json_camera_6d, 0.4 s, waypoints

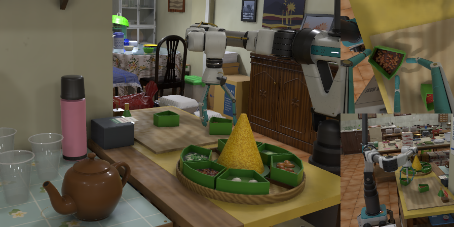R 151 29 1535, -3 96 26, -98 -8 17, 95, tips 0 -90 199, 31 18 199, -31 18 200. Base. Camera 463, 3 -97 -25
{"arm": {"position": [0.151, 0.029, 1.535], "rotation": [-0.185, 0.252, -0.950, -0.982, -0.077, 0.171], "gripper": 0.095, "thumb": [0.000, -0.090, 0.199], "index": [0.031, 0.018, 0.199], "middle": [-0.031, 0.018, 0.200]}, "base": [0.000, 0.000, 0.000]}

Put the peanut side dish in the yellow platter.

{"arm": {"position": [0.151, 0.030, 1.535], "rotation": [-0.191, 0.248, -0.950, -0.981, -0.080, 0.176], "gripper": 0.083, "thumb": [0.000, -0.081, 0.199], "index": [0.021, 0.012, 0.199], "middle": [-0.021, 0.012, 0.200]}, "base": [0.000, 0.000, 0.000]}
